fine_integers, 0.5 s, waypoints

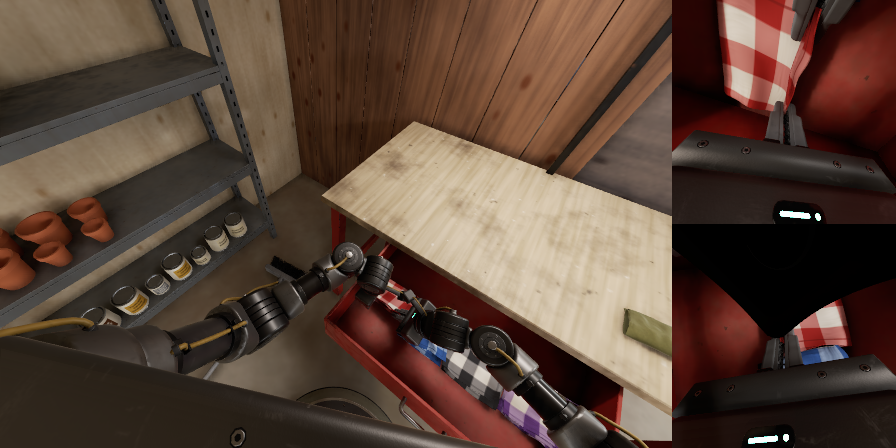R 431 -115 701, 41 41 -81, 86 -48 19, 4. L 476 -34 704, 20 -5 -98, -86 47 -19, 4. Base. Camera 126 14 1459, 63 12 -77, 18 -98 0
43114,-11475,70072,-24285,-15258,-8923,434,47587,-3366,70371,-15257,25709,-2134,422,0,0,0

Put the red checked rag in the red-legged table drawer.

42450,-11193,70072,-24337,-15343,-9069,1777,47120,-3047,70371,-15231,25693,-2145,1722,0,0,5
